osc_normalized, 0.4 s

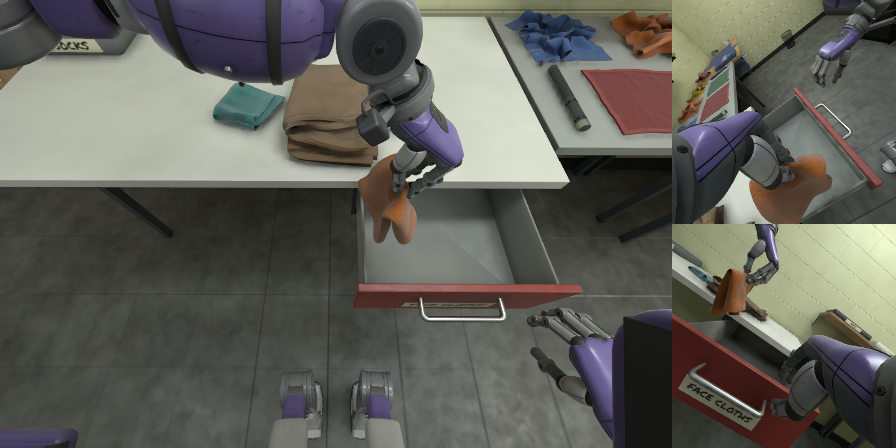R 194 -312 818, 47 0 -88, 88 0 47, 32, tips 15 24 124, 21 70 125, 4 70 125, -12 70 121. L 395 -109 932, 0 14 -99, 0 99 14, 3, tips 15 -32 125, 22 -51 126, 8 -51 125, -13 -47 121. Base. Head 0 62. Camera 163 0 1253, 47 0 -88, 0 -100 0

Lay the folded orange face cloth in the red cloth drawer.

[0.000, 0.000, 0.000, 0.000, 0.000, 0.000, 0.34, 0.000, 0.000, 0.000, 0.000, 0.000, 0.000, 0.000, 0.000, 0.000, 0.000, 0.000, 0.000, 0.000, 0.000, 0.000, 0.000, 0.000, 0.000, 1.00, 0.000, 0.000, 0.000, 0.000, 0.000, 0.000, 0.000, 0.000, 0.000, 0.000, 0.000, 0.000, 0.000, -0.053, 0.000, 0.000, 0.000]
